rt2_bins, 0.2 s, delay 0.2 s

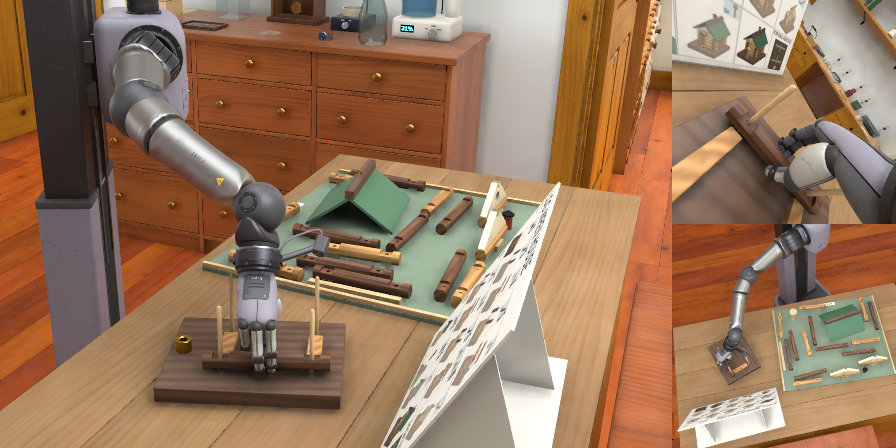R 293 -754 43, 2 0 -100, -8 -100 0, 15, tips 13 26 105, 20 54 105, 5 54 105, -9 36 47. Base. Camera 311 -1739 643, 7 92 -38, 100 -6 2

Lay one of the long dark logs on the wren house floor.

0 128 128 128 128 128 128 253 127 123 130 129 131 129 128 130 129 128 128 128 128 128 128
